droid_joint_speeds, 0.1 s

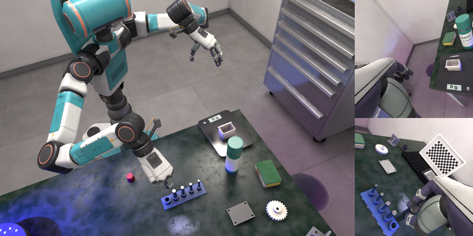R joints 53 67 -23 109 52 -93 46, 553 -421 913, 0 0 -100, 91 -41 0, 8, tips 15 37 121, 23 61 122, 6 58 123, -8 28 65, -17 31 57. L joints 96 29 -54 116 62 -115 69, 516 63 1031, 0 0 -100, -100 0 0, 93, tips 15 10 122, 21 -103 119, 4 -105 123, -13 -106 119, -28 -102 98. Torso joints 256. Camera 804 -720 1660, -33 56 -76, 91 41 -9

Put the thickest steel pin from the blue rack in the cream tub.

[0.38, -0.50, -0.23, 0.07, -0.11, -0.27, -0.08, 1.00, 0.000, 0.000, 0.000, 0.000, 0.000, 0.000, 0.000, 0.000, 0.000, 0.000, 0.000, 0.000, 0.000, 0.000, 0.000, 0.00, 0.00, 0.00, 0.01, 0.01, -0.01, 0.01, 0.00, 0.000, 0.000, 0.000, 0.000, 0.000, 0.000, 0.000, 0.000, 0.000, 0.000, 0.000, 0.000, 0.000, 0.000, 0.000, 0.000]
